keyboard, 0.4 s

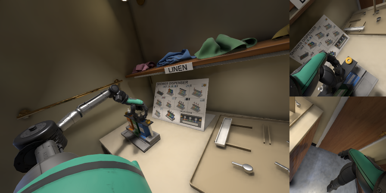R 372 346 -166, 0 100 0, 91 0 41, 96, tips 15 -12 123, 21 106 124, 4 106 125, -13 107 122, -28 104 102. L -99 282 587, 1 100 0, -95 1 -30, 25, tips 16 -26 124, 23 -65 125, 6 -66 125, -10 -43 56, -22 -42 51. Base. Head 67 9. Camera 439, -8 27 96, 96 27 0

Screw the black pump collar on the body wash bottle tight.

L> z6 thumb 3 38 14 index 2 -22 7 middle 1 -20 8
